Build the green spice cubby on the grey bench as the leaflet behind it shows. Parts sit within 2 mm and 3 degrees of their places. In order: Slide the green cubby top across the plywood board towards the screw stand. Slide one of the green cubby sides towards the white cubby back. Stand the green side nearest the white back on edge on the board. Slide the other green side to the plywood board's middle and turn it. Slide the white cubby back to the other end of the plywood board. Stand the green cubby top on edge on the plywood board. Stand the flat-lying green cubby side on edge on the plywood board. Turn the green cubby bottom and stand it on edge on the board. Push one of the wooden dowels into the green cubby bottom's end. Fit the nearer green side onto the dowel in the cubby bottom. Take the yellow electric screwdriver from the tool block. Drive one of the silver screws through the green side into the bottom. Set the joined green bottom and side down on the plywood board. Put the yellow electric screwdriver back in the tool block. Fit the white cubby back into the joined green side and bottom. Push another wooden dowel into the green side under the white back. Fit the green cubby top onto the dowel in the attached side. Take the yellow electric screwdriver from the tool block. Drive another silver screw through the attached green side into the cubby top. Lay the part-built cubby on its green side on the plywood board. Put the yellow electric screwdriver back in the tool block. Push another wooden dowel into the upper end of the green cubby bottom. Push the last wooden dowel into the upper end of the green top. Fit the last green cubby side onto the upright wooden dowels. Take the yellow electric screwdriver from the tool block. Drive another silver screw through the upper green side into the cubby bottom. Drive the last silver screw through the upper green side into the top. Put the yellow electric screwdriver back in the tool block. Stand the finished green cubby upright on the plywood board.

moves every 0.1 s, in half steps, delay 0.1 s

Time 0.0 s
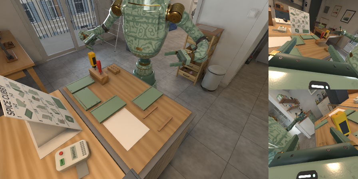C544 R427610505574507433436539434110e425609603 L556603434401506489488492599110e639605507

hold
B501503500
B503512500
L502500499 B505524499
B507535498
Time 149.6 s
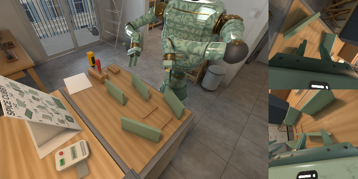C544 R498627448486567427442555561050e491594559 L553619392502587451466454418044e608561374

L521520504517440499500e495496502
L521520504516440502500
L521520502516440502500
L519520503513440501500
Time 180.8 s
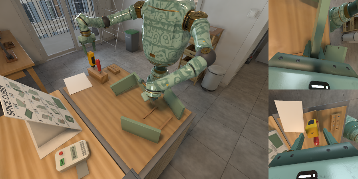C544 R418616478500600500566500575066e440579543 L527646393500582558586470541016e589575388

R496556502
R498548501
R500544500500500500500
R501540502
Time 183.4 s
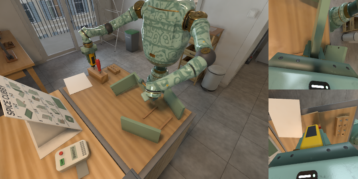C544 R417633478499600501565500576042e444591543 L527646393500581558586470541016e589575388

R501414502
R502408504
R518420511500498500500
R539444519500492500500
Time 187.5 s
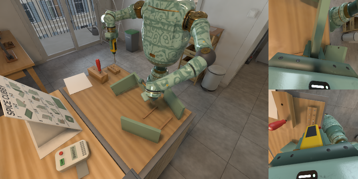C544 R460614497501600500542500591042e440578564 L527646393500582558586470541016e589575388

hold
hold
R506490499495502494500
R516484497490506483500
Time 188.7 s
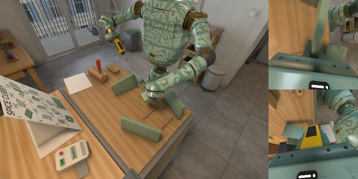C544 R476614490552575460564496576042e450590580 L527646393500582558586470541016e589575389

R536562468473532451500e578582537
R533564470474532452500e591588527
R528566470475534454500
R522564470474536457500
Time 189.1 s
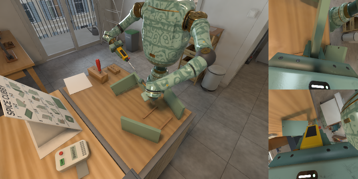C544 R482627483562545435577484562042e465606588 L527646393500582558586470541016e589575388

R515556471473538460500
R511544475476536462500
R508530483481528471500
R506518489487518482500
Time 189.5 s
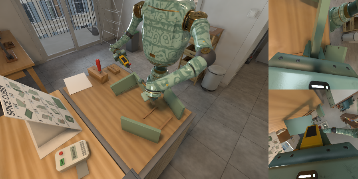C544 R485638478550515415585471545042e488621588 L527646393500582558586470541016e589575388

R504508494494510492500
hold
hold
hold
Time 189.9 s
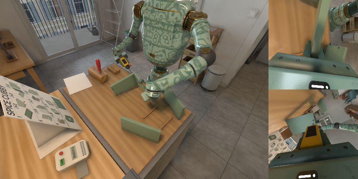C544 R485640476545509411586468540042e496624587 L527646393500582558586470541016e589575388

R502498499
R502498495500498500500
R504498489
R505500487
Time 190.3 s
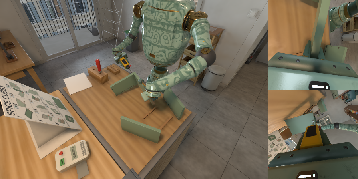C544 R485640476546509411586468541042e495625587 L527646393500582558586470541016e589575388

R508500488
R508498488
R508498488
R509500485
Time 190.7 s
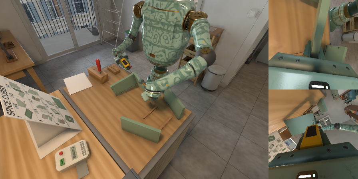C544 R486640473546509411586468541042e495626584 L527646393500582558586470541016e589575388

R509500485
R509498485 L501494502
R509498487 L501492502
R509500487 L501490502
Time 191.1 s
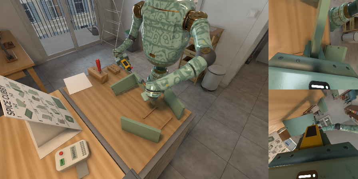C544 R488641469546509411586468541042e495627582 L527646393501582558586470541016e589575388

R510500484 L499490503505500502500
R512498483 L496490506
R511498482 L494488511
R513498481 L493488514
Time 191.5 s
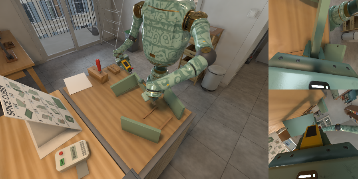C544 R489641468546509412586468541042e496628580 L528645392502582557586470541016e589574388

R513498481499500498500 L492490517
R513498481 L490492518
R511498482
hold
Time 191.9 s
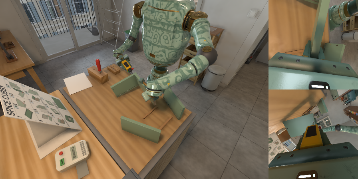C544 R490641466547510412585468542042e495628579 L528644391501583556586470542016e589573388

hold
hold
hold
hold
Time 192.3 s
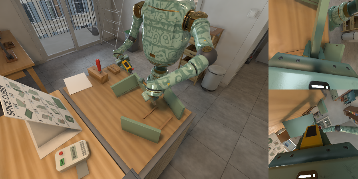C544 R490641466547510412585468542042e495628579 L528644391501582557586470542016e589573388

hold
hold
hold
hold
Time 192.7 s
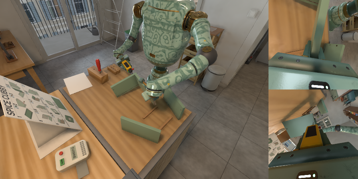C544 R490641466547510412585468542042e495628579 L528644391501582557586470542016e589574388

hold
R507496486
R508496483
R510496482
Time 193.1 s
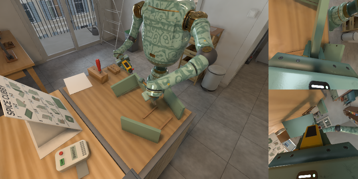C544 R490642466547510412585468542042e495628579 L528644391501582557586470542016e589574388

R510494482
R508494483
R508496483
R509496481
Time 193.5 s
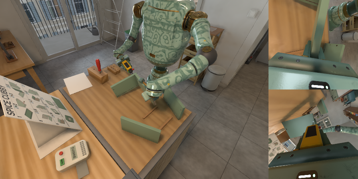C544 R491642465547510413585469542042e495628578 L528644391501582557586470541016e589574388

R509496481497504497500
hold
R510494482
R510494482
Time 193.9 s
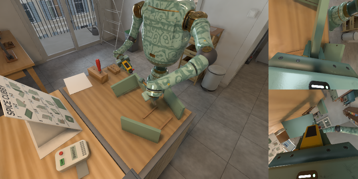C544 R491642465548510413585469543042e495628578 L528644391501582557586470541016e589574388

R509496481
R509496481
hold
R510494482
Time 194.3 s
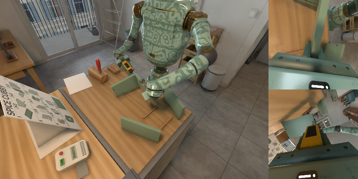C544 R491642464548510413585469543042e495629577 L528644391501582557586470541016e589574388

R511496480
hold
hold
L492500521
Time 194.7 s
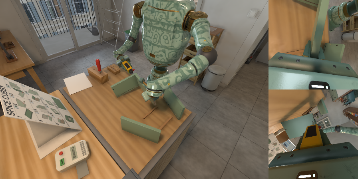C544 R491642464548510413585469543042e495629577 L528643391501582557586470541016e589574388

R510494482
R509494481
R511496480
hold
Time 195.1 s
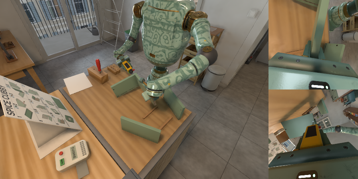C544 R491642463548510413585469543042e495629577 L528643391500582557586471542016e590573388

hold
hold
R510496482
R511496480
